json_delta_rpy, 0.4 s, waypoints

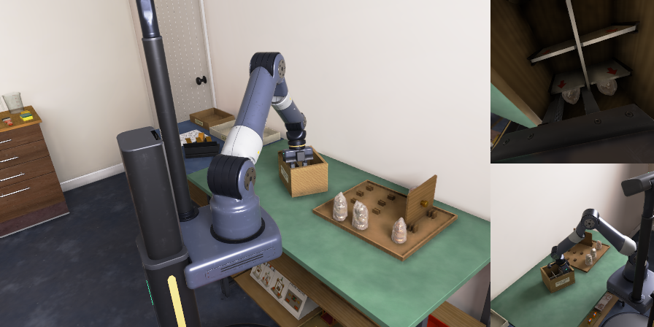R 431 268 63, -9 -22 -97, 97 -23 -4, 35. Base. Camera -238 -882 782, 33 84 -43, 91 -40 -9

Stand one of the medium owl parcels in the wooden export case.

{"arm": {"position": {"x": -0.5, "y": -0.3, "z": 40.3}, "rotation": {"roll": -0.1, "pitch": 0.1, "yaw": 0.0}}}
